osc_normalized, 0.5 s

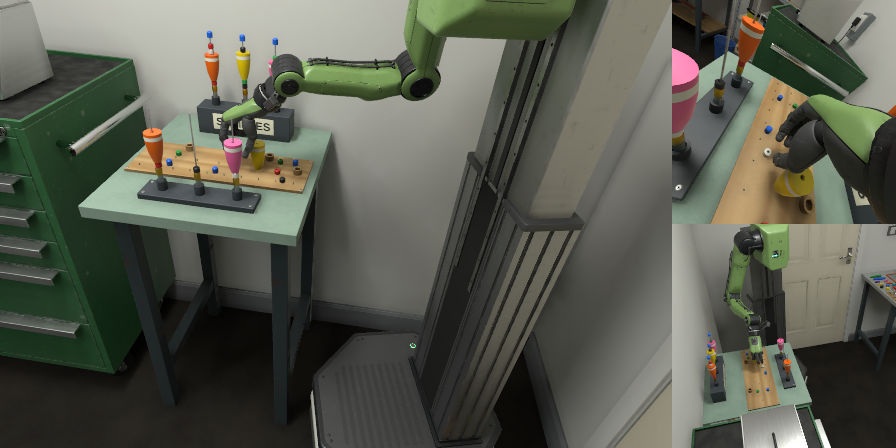R 432 -285 55, 7 3 -100, 91 -40 5, 17, tips 15 30 124, 24 62 125, 7 62 125, -10 41 65. Base. Camera 360 676 548, -14 -80 -59, -99 13 7

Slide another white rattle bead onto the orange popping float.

[0.023, 0.015, -0.088, 0.008, 0.009, 0.026, 0.63, 0.000, -0.011, 0.007, 0.000, 0.011, 0.000, 0.000, 0.015, 0.002, 0.000, 0.001, 0.016, 0.000, 0.000, 0.000]
